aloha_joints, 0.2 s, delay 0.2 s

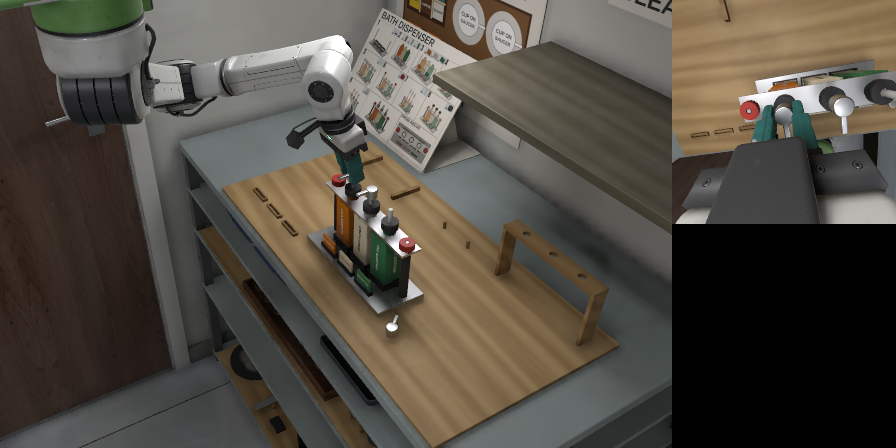R joints -63 62 83 117 -56 -97 -46, 764 21 203, 27 0 -96, 1 -100 0, 22. Torso joints 570. Base. Camera 154 -934 950, 41 68 -61, 86 -51 0
[-1.105, 1.089, 1.445, 2.043, -0.972, -1.702, -0.807, 0.24, 0.570, 0.000, 0.000, 0.000]

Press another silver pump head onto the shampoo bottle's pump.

[-1.099, 1.094, 1.435, 2.040, -0.984, -1.714, -0.808, 0.14, 0.569, 0.000, 0.000, 0.001]
